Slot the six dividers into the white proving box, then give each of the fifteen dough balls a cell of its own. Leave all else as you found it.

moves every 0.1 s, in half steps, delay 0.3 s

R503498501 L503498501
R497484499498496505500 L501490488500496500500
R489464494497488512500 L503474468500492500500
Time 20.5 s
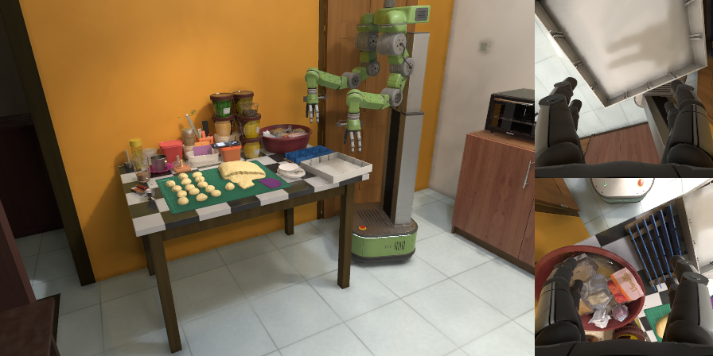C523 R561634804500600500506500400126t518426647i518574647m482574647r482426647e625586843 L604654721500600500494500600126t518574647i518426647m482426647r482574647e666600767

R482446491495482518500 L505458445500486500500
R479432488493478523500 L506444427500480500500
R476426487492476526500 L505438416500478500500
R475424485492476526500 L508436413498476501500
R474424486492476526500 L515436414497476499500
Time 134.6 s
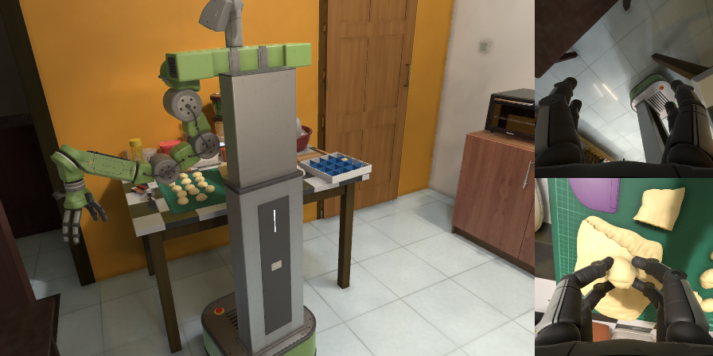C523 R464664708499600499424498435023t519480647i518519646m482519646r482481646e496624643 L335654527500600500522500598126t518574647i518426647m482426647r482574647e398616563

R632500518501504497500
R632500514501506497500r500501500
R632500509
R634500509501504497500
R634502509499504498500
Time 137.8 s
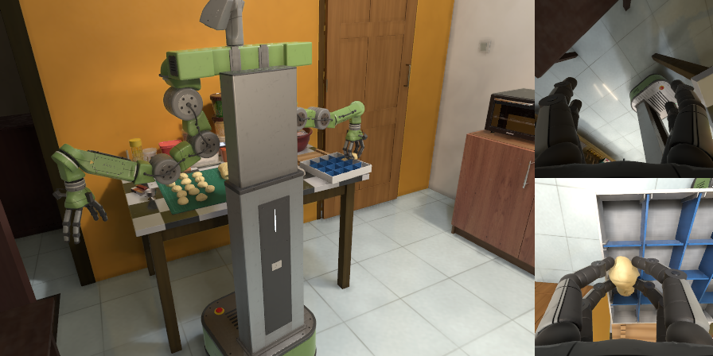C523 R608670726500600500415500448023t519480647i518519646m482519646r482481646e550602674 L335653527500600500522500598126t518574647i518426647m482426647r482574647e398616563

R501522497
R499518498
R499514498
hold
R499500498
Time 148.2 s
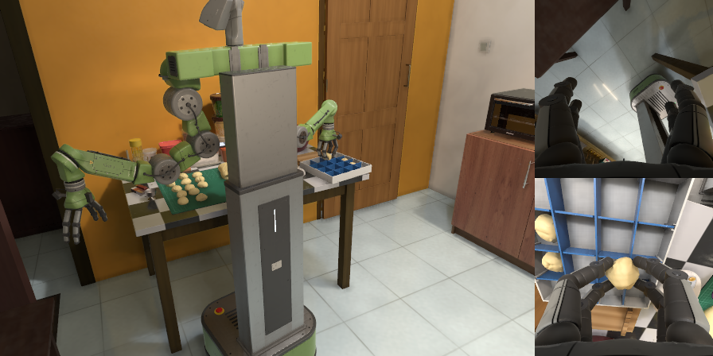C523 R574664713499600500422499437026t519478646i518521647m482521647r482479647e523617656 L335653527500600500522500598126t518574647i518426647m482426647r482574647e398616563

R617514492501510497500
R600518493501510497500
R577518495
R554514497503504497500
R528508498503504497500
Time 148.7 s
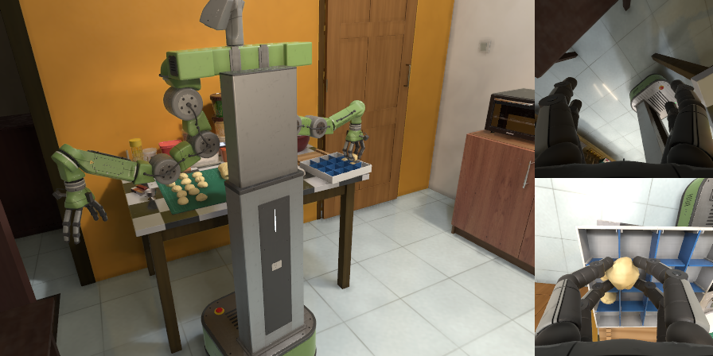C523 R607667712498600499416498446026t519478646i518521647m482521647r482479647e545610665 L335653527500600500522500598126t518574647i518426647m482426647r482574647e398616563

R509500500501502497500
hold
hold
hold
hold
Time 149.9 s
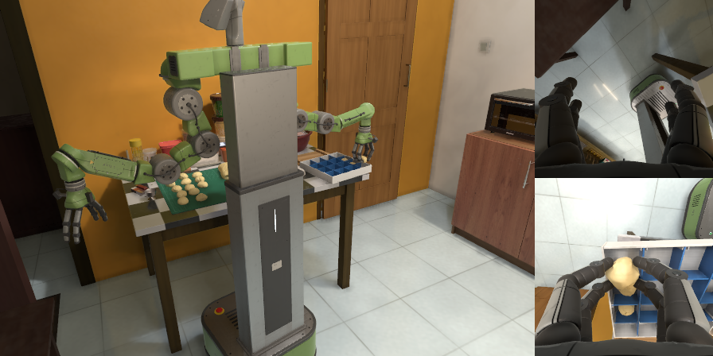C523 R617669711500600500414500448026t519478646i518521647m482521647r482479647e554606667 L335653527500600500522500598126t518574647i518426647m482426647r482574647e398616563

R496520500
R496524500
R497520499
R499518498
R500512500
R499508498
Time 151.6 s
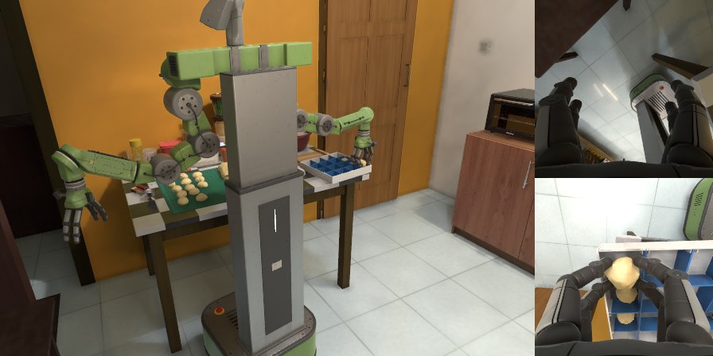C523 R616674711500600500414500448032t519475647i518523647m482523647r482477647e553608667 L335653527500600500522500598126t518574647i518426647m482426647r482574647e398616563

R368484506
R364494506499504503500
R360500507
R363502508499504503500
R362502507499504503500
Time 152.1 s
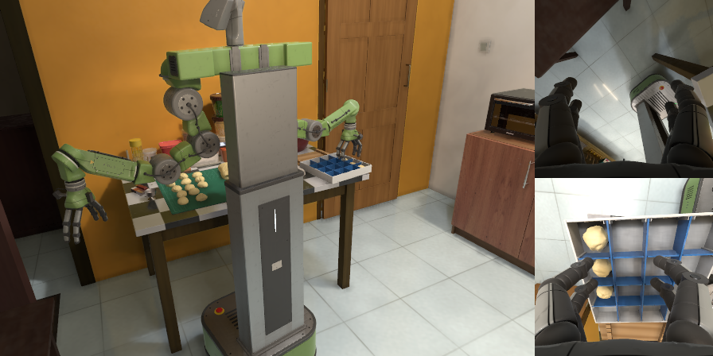C523 R595664713501600501413501450084t519450647i518550647m482549647r482450647e537614662 L335653527500600500522500598126t518574647i518426647m482426647r482574647e398616563

R362502507499504503500
R363502508
R365502508499504503500
R365502508499504503500
R362502507499504503500
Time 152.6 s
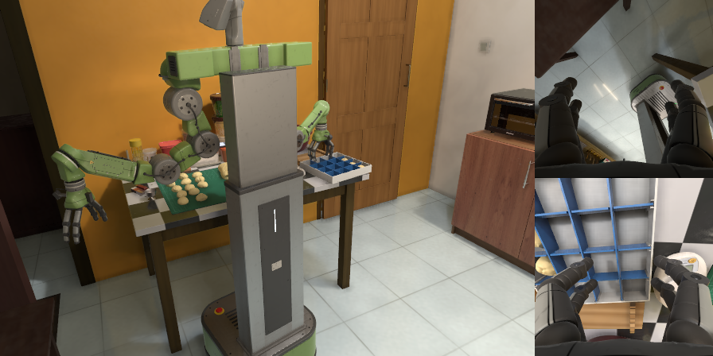C523 R558664714501600501412501453085t519450647i518550647m482550647r482450647e516621652 L335653527500600500522500598126t518574647i518426647m482426647r482574647e398616563

R362502507
R364502506499504503500
R366502505
R364502501499504503500
R364502492500504504500
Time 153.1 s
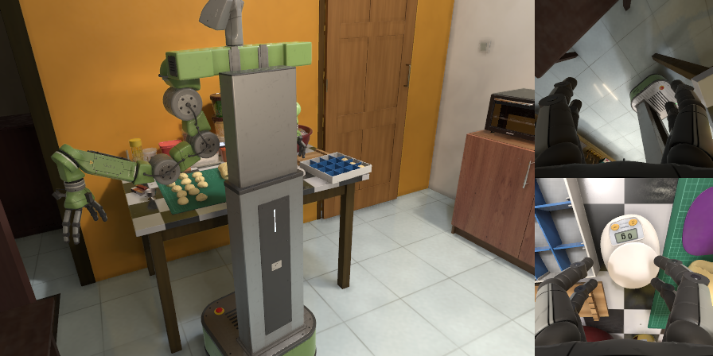C523 R522664716501600500410501456085t519450647i518550647m482550647r482450647e505624645 L335654527500600500522500598126t518574647i518426647m482426647r482574647e398616563

R364502483500504504500
R368500471499504503500
R370500461
R374502451499502503500
R377500440499504503500
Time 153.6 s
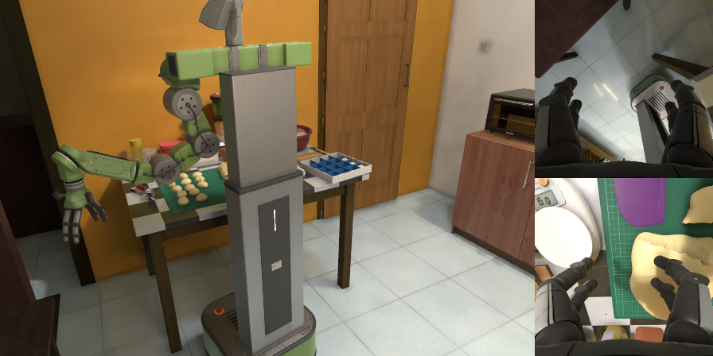C523 R485665715501600500409501459085t519450647i518550647m482550647r482450647e499627644 L335654527500600500522500598126t518574647i518426647m482426647r482574647e398616563

R388500424499504503500
R398500413499504503500
R408502401499504503500
R417500393499504503500
R423500386
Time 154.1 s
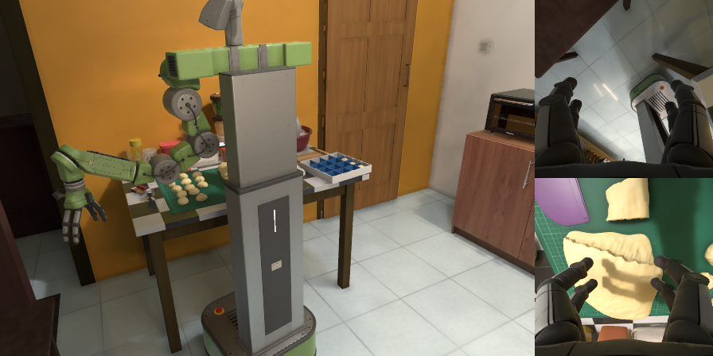C523 R452664701501600500407501462085t519450647i518550647m482550647r482450647e493629642 L335654527500600500522500598126t518574647i518426647m482426647r482574647e398616563

R425502385499504503500
R427512386
R429522390496504502500
R433530399496504502500
R440530409
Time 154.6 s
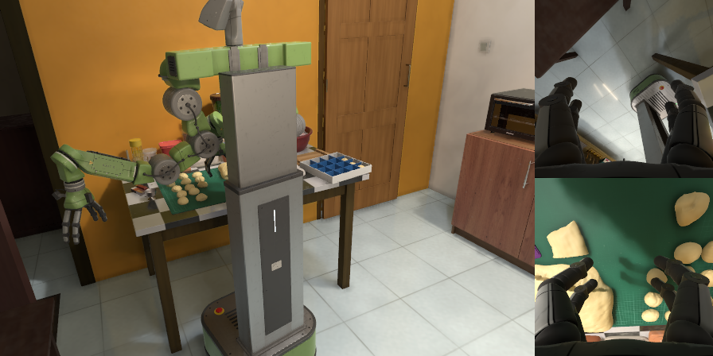C523 R429665672500600501406501465085t519450647i518550647m482550647r482450647e491630636 L335654527500600500522500598126t518574647i518426647m482426647r482574647e398616563

R454524429498502501500
R469518448
R486510474
R496502491
Re514466498
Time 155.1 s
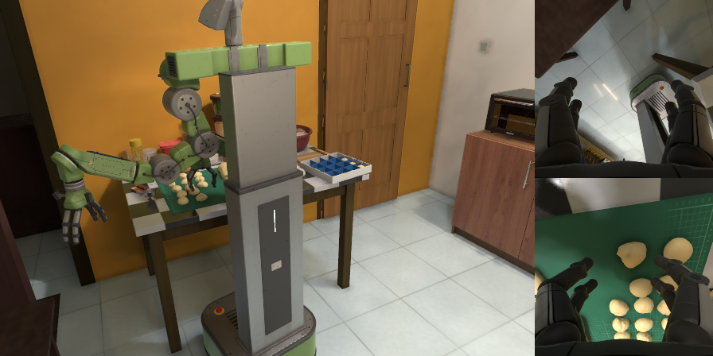C523 R413671647501600500405501468085t519450647i518550647m482550647r482450647e484636634 L335654527500600500522500598126t518574647i518426647m482426647r482574647e398616563

Re514466498
Re514466498
Re514466498
Re514466498
R504500500
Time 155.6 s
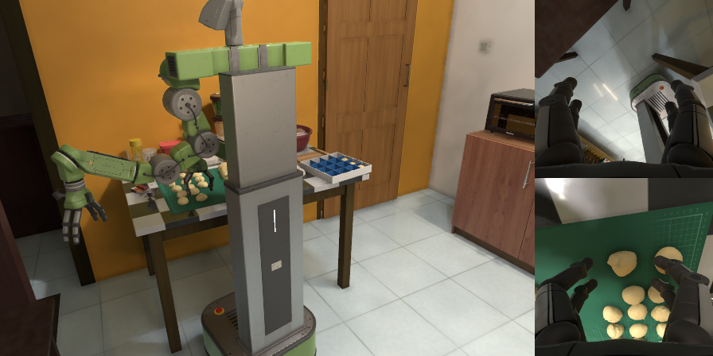C523 R411673644500600500405500468085t519450647i518550647m482550647r482450647e482636633 L335654527500600500522500598126t518574647i518426647m482426647r482574647e398616563

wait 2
Re514466498
hold
R502506499500504500500t500508500i500495500m500495500r500505500
R502522499501510502500t500513500i500489500m500489500r500511500
R502534499501514502500t500513500i500489500m500488500r500512500
R502540499500514500500t500507500i500488500m500488500r500512500
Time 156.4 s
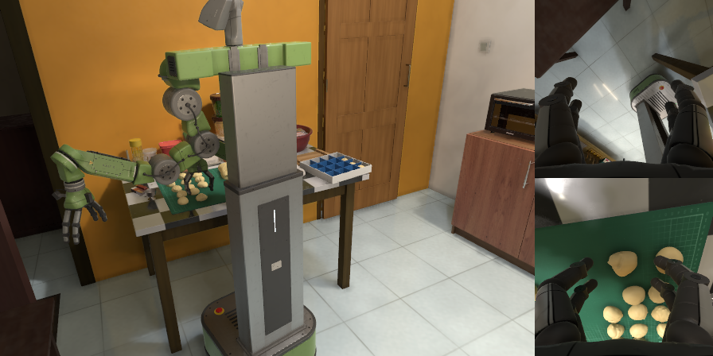C523 R411673644500600500405500468085t519450647i518550647m482550647r482450647e482637633 L335654527500600500522500598126t518574647i518426647m482426647r482574647e398616563

R502536499500510500500t500507500i500488500m500488500r500512500
R502526499t500510500i500488500m500488500r500512500
R504516498t500512500i500488500m500488500r500512500
R502506499t500511500i500494500m500494500r500505500
Rt500505500i500494500m500494500r500505500
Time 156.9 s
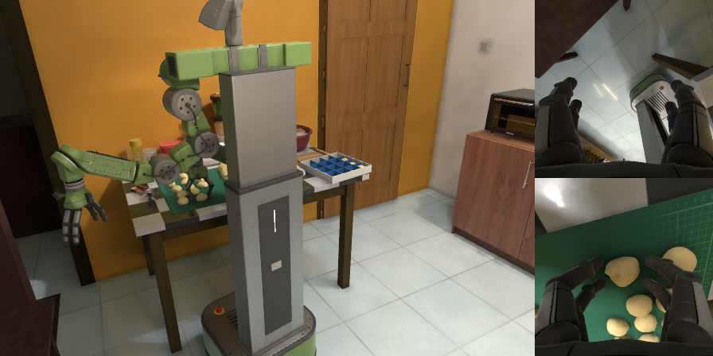C523 R411681644500600500402500478056t519464647i518536647m482535647r482464647e484640633 L335654527500600500522500598126t518574647i518426647m482426647r482574647e398616563

Rt500502499i500496499m500496499r500504499
Rt500503499i500493498m500492498r500508498
Rt500504499i500494498
hold
hold
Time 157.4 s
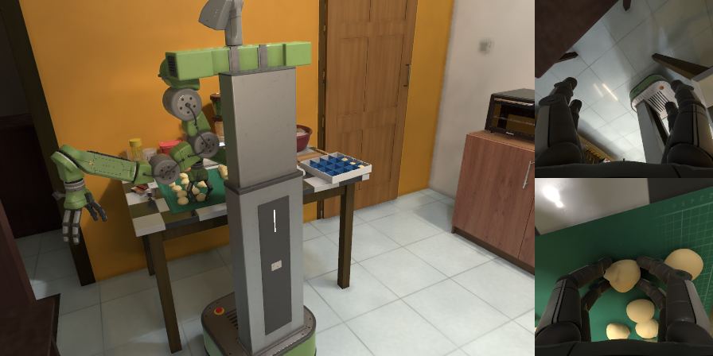C523 R411683644500600500402500479033t519476647i518525647m482525647r482474647e485640633 L335654527500600500522500598126t518574647i518426647m482426647r482574647e398616563

Ri500496499r500505499
Rm500496499
R502490499
R502472499t500502499
R504456505i500497500m500496499
R510444513
R524440533500498500500t500502500
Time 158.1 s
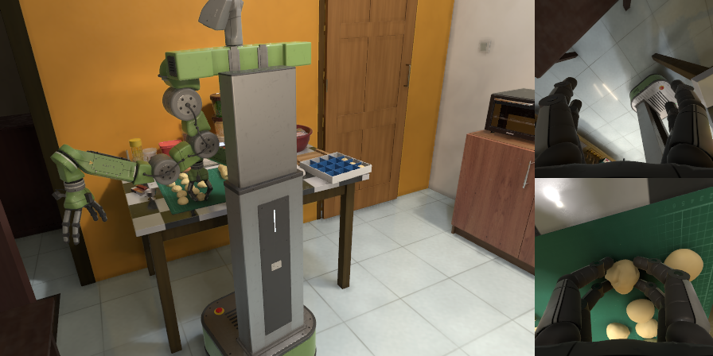C523 R411683643500600500402500479026t519479646i518521645m482521646r482479646e485640633 L335654527500600500522500598126t518574647i518426647m482426647r482574647e398616563

R541442560500496500500
R556454582500494500500m500496499
R564468596r500503500
R569480600501496497500t500501500i500499500m500497500r500502500
R570492604501494497500m500498500
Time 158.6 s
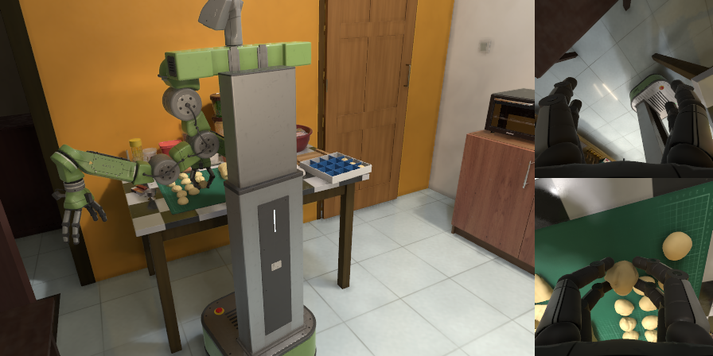C523 R415669651499600500403499477024t519480646i518520646m482521646r482479646e486635634 L334654527500600500522500598126t518574647i518426647m482426647r482574647e398616563

R570500604502494499500
R571502606502494499500r500502500
R575502604502494499500t500500501i500499500m500499500
R579500600502494499500r500501500
R590500590502494499500r500502500
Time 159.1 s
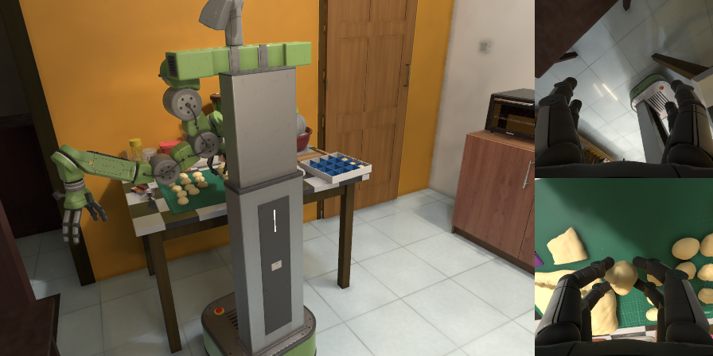C523 R433664678499600499404499472024t519480646i518520646m482520646r482479646e492629637 L335654527500600500522500598126t518574647i518426647m482426647r482574647e398616563

R599500580502494499500m500498500
R607500569504494498500t500502499m500497500
R614500560504494498500r500503499
R618500551501494497500
R619502544501494497500
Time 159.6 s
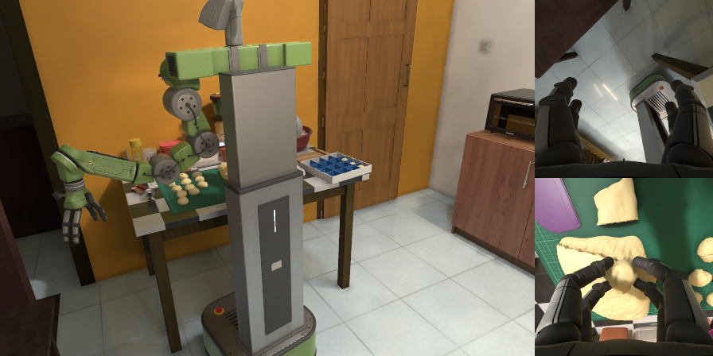C523 R455664703499600499406499467025t519479647i518520646m482521647r482479647e494627642 L335654527500600500522500598126t518574647i518426647m482426647r482574647e398616563

R620500541502494499500
R621502539502494499500
R624500540501496497500
R621500539501496497500
R622500540501494497500m500498499
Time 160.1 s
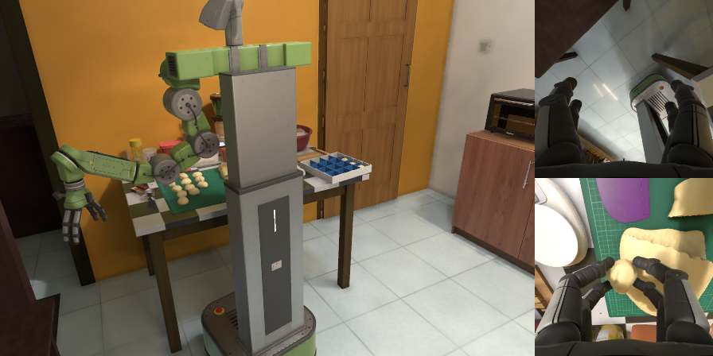C523 R486664716499600499408499462024t519480647i518520646m482520647r482479647e499625645 L335654527500600500522500598126t518574647i518426647m482426647r482574647e398616563

R624502540501494497500
R624500540501494497500
R621500539502494499500
R621500539502494499500
R624500540501494497500
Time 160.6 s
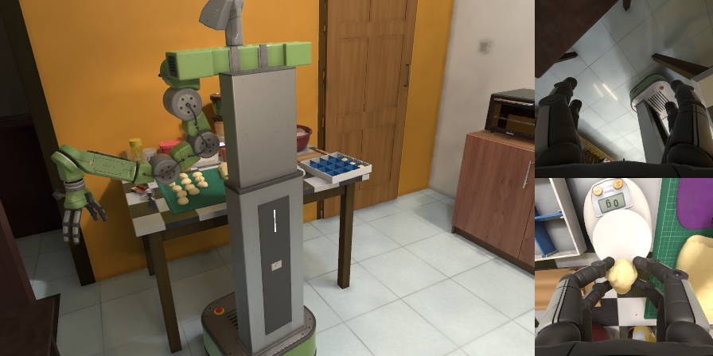C523 R518664727499600499410499457024t519480646i518520646m482520647r482479646e506622654 L335654527500600500522500598126t518574647i518426647m482426647r482574647e398616563

R621502539501494497500
R621506539502494499500
R612510536504496498500
R598516532503496497500
R578518526
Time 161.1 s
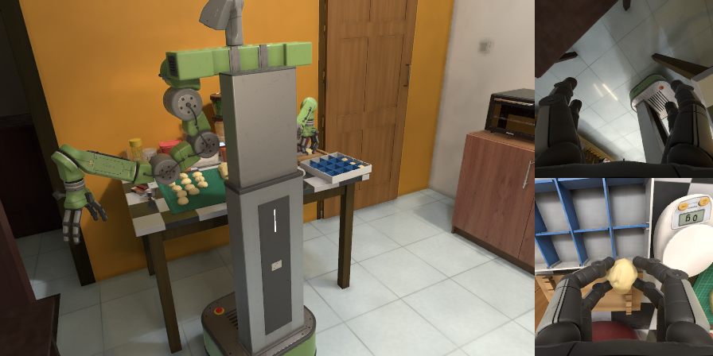C523 R550665737499600499412499452024t519480646i518520646m482520647r482479646e520617669 L335653527500600500522500598126t518574647i518426647m482426647r482574647e398616563

R558514520502498499500
R536510512504498498500
Re507458506
Re499462503
R500496500
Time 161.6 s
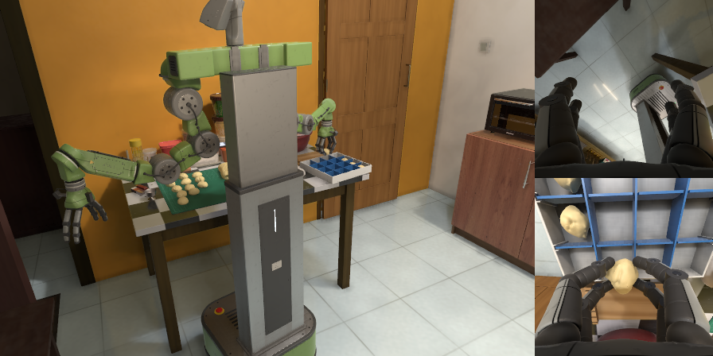C523 R574669745499600499414498449024t519480646i518520646m482520647r482480646e534610681 L335653527500600500522500598126t518574647i518426647m482426647r482574647e398616563

R500498500
hold
R499506498
R500516496
R502524495
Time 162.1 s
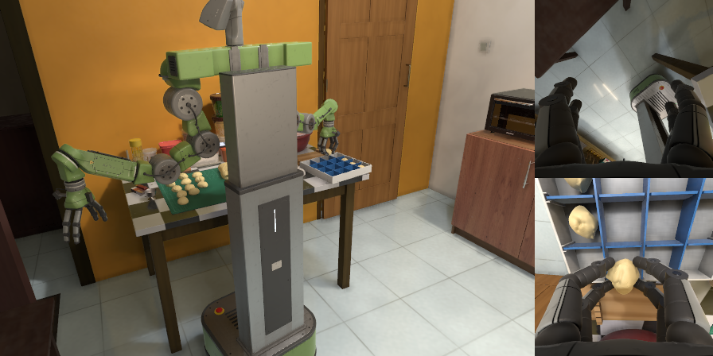C523 R576669746500600500414500449024t519480646i518520646m482520647r482480646e534609681 L335653527500600500522500598126t518574647i518426647m482426647r482574647e398616563

R500524496
R499520498
R501516497
R499512498
hold
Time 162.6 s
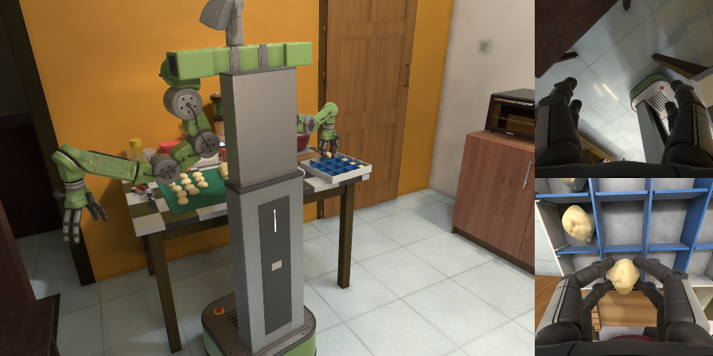C523 R576674745500600500414500449024t519480646i518520646m482520647r482480646e534611680 L335653527500600500522500598126t518574647i518426647m482426647r482574647e398616563

hold
hold
hold
hold
R498498496
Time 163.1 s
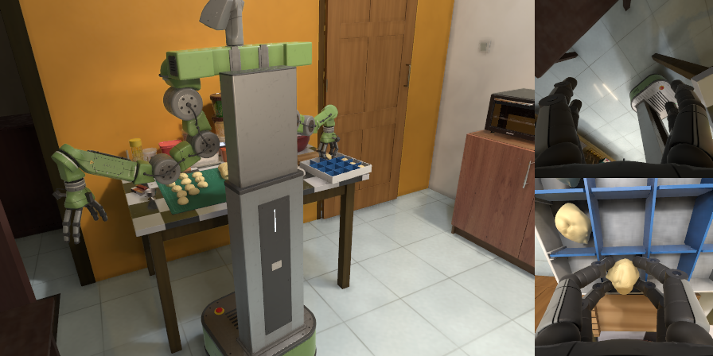C523 R576677745500600500414500449024t519480646i518520646m482520647r482480646e534612680 L335653527500600500522500598126t518574647i518426647m482426647r482574647e398616563

hold
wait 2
R499488498t500498500i500502500m500502500r500499500
R498476496500498500500t500486501i500514501m500513501r500487501
R489458494500496500500t500474501i500526501m500526501r500475501
R471448489500492500500t500473500i500528500m500528500r500472500
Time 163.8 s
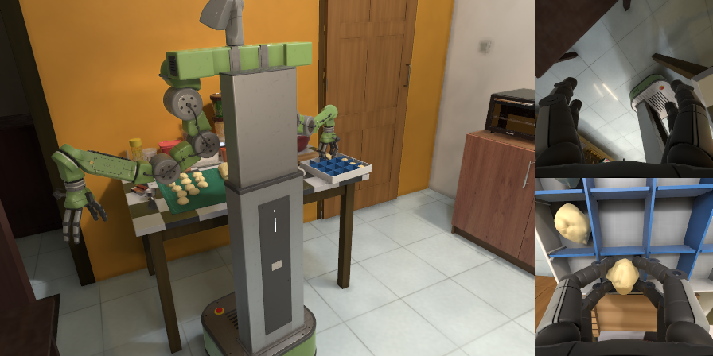C523 R576677745500600500414500449023t519480646i518519646m482520647r482480646e534612680 L335653527500600500522500598126t518574647i518426647m482426647r482574647e398616563

R433452478500482500500
R396466466498472501500t500492499
R376482460498468501500
R371492459498466501500
R370500457498466501500
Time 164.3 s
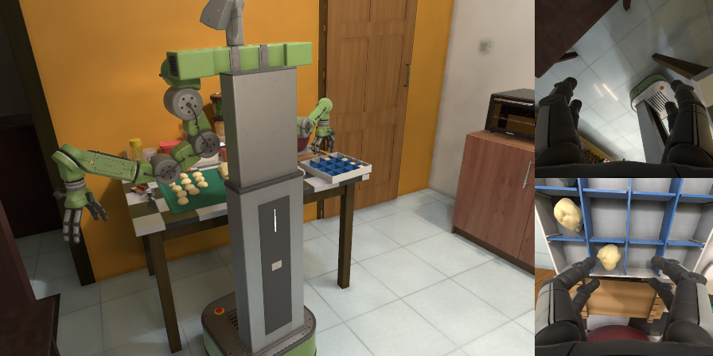C523 R566666742500600501420500440081t519451647i518548647m482548647r482452647e529613677 L335653527500600500522500598126t518574647i518426647m482426647r482574647e398616563

R368502458498466501500
R368502458499466503500
R368500458499466503500
R371500459498466501500
R368502458496466502500
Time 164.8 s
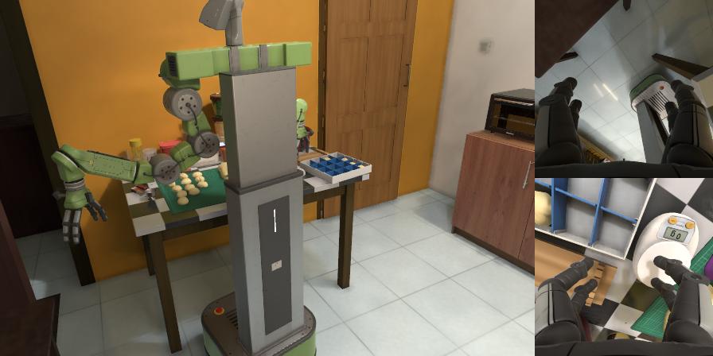C523 R531664731501600501442501419084t519450647i518550647m482550647r482450647e511620660 L335653527500600500522500598126t518574647i518426647m482426647r482574647e398616563

R368502458497466503500
R369502459499466503500
R369500459499466503500
R370500457499466503500
R371502454499466503500
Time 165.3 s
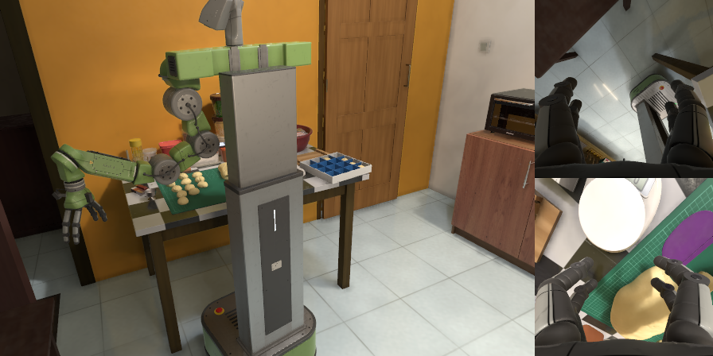C523 R496664720501600500469500405084t519450647i518550647m482550647r482450647e501622646 L335654527500600500522500598126t518574647i518426647m482426647r482574647e398616563

R372502451499464503500
R374500446499466503500
R375500443499466503500
R375500443499466503500
R375502443499466503500
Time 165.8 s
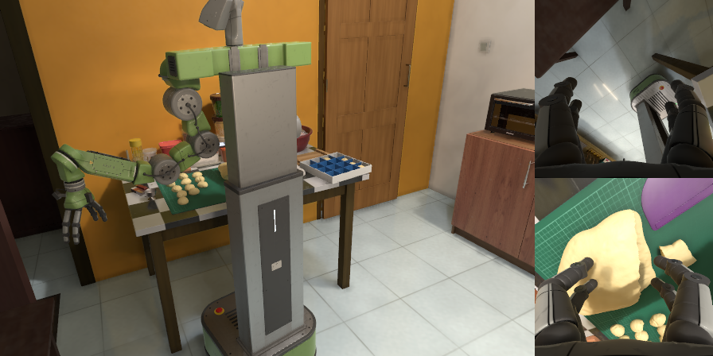C523 R462664707501600500501500400084t519450647i518550647m482550647r482450647e496623642 L335654527500600500522500598126t518574647i518426647m482426647r482574647e398616563

R377512444499466503500e453496513
R379522444499466503500
R388528448499468503500
R399530454499472503500
R424524465499478503500
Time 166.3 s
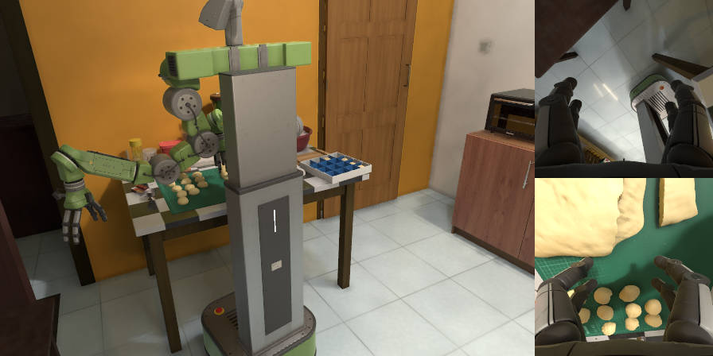C523 R428666692501600500532500405084t519450647i518550647m482550647r482450647e486622644 L335654527500600500522500598126t518574647i518426647m482426647r482574647e398616563

R448516473499484503500
R474508486
hold
hold
R503500501501500502500
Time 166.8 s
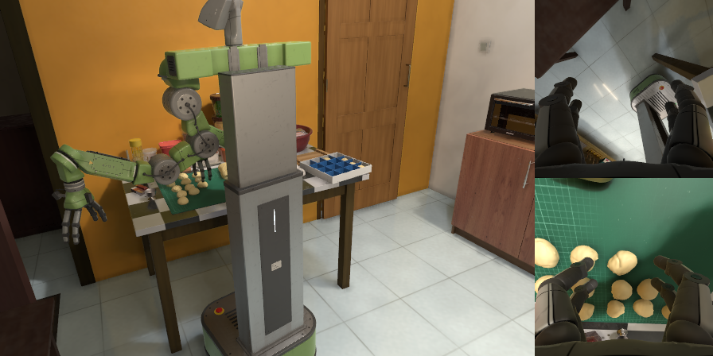C523 R407672683501600500550499414084t519450647i518550647m482550647r482450647e474623646 L334654527500600500522500598126t518574647i518426647m482426647r482574647e398616563

hold
hold
hold
hold
R504498500
R505500502
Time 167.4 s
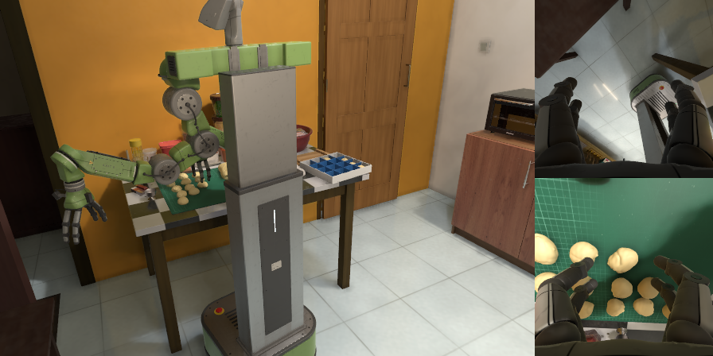C523 R406673683500600500550500414084t519450647i518550647m482550647r482450647e473623646 L335654527500600500522500598126t518574647i518426647m482426647r482574647e398616563

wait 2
R502498499
hold
R504506498500502500500t500507500i500494500m500495500r500505500
R504522500500504500500t500513500i500489500m500489500r500511500
R503536501500506500500t500513500i500488500m500489500r500512500
R501540502500508500500t500507500i500488500m500488500r500512500
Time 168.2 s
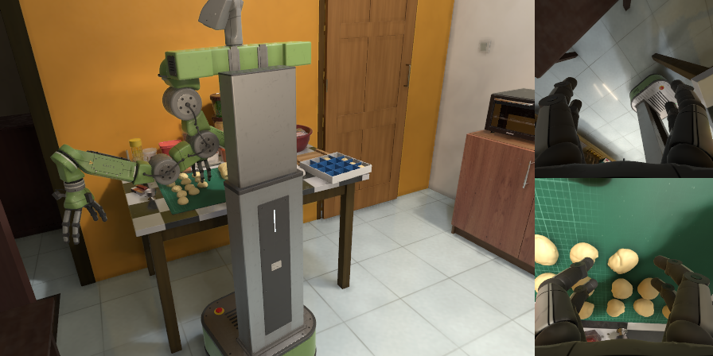C523 R407673683500600500550500414084t519450647i518550647m482550647r482450647e473623646 L335654527500600500522500598126t518574647i518426647m482426647r482574647e398616563

R502534499t500506500i500488500m500488500r500512500
R502524499t500510500i500488500m500488500r500512500
R504516498t500512500i500488500m500488500r500512500
Rt500512500i500490500m500489500r500511500
R503502501t500503499i500494499m500494499r500506499
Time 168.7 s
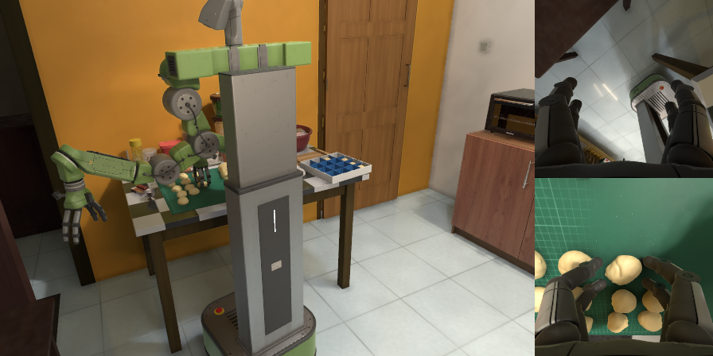C523 R407682683501600500546499411053t519465647i518533647m482534647r482466647e474626646 L335654527500600500522500598126t518574647i518426647m482426647r482574647e398616563

Rt500503499i500493498m500493498r500507498
R502500499t500503499i500492498m500494498r500507498
hold
hold
hold
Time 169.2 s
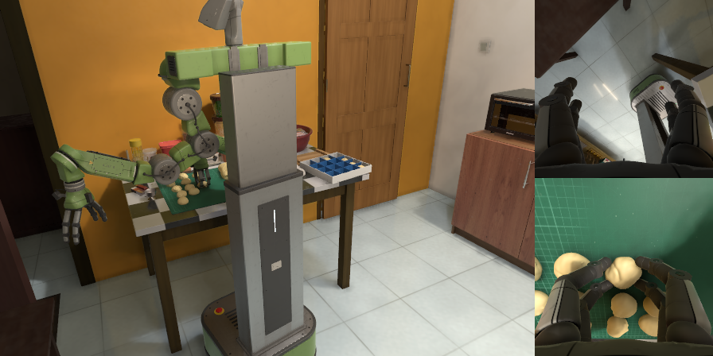C523 R407684683501600500546500411031t519476646i518523646m482522646r482477646e474627646 L335654527500600500522500598126t518574647i518426647m482426647r482574647e398616563

Rt500502500m500497500
hold
R502488499r500505499
R502470499t500502499i500496499m500497499
R508452503500502500500t500503499
R519440507500506500500m500496499
R543438517500512500500
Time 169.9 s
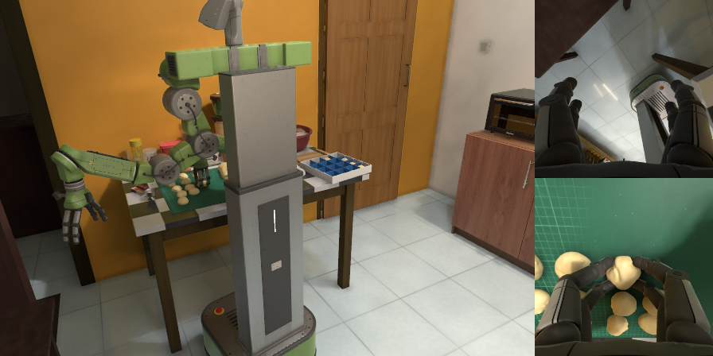C523 R407682683500600500546500411025t519478646i518520646m482519646r482479646e474627646 L335654527500600500522500598126t518574647i518426647m482426647r482574647e398616563

R574442532500520500500
R600454544500526500500
R616470550499530498500i500496500
R621484552499530498500
R622494554499530498500r500504500
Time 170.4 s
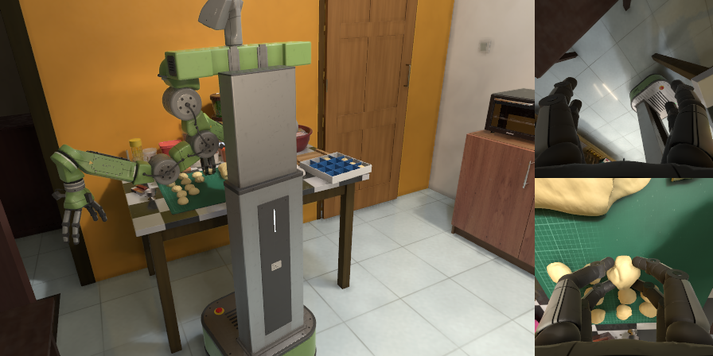C523 R418667688499600500536501407024t519480646i518519646m482518646r482480646e479623646 L335654527500600500522500598126t518574647i518426647m482426647r482574647e398616563

R624500553499530498500
R624502553501530497500t500501500i500498499m500499500r500503500
R624500553501532497500
R625502552499532498500r500501499
R627502547499530498500i500499500m500499500r500501500
